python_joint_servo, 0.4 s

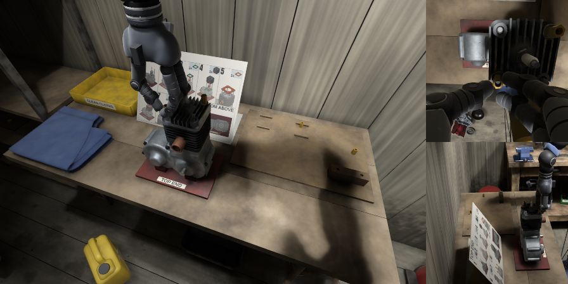R joints 139 1 -105 114 -55 38 -52, 495 213 304, 0 1 -100, -15 -99 -1, 6, tips 0 -16 176, 15 16 179, -15 10 178. Torso joints 611. Base. Camera 132 15 606, 66 14 -74, 21 -98 0
arm.servo_j([2.420, 0.019, -1.832, 1.994, -0.953, 0.662, -0.909])
arm.gripper.move(0.006)
arm.move_thumb(0.000, -0.016, 0.176)
arm.move_index(0.015, 0.016, 0.179)
arm.move_middle(-0.015, 0.010, 0.178)
torso.move(0.611)
base.move(0.000, 0.000, 0.000)

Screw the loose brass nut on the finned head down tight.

arm.servo_j([2.349, 0.026, -1.768, 1.975, -1.055, 0.634, -0.146])
arm.gripper.move(0.000)
arm.move_thumb(0.000, 0.006, 0.166)
arm.move_index(0.015, -0.004, 0.170)
arm.move_middle(-0.015, -0.006, 0.170)
torso.move(0.612)
